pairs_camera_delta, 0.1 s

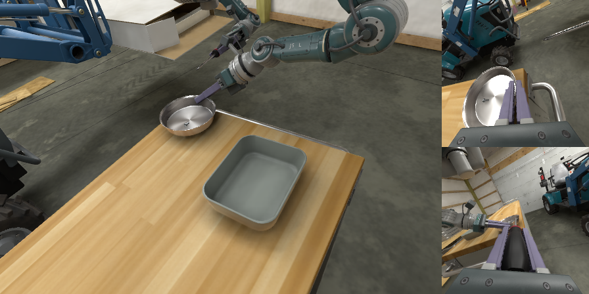R -11 -303 842, -53 65 -54, -67 7 74, 30. L -57 -137 741, -71 35 61, 50 -37 79, 3. Camera 1395, -14 -71 -69

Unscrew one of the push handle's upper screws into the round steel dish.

R: position x=+0 y=+0 z=+0 grip=-30 | L: position x=+0 y=+0 z=+0 rotation rx=-0.1 ry=+0.0 rz=+0.0 grip=+24
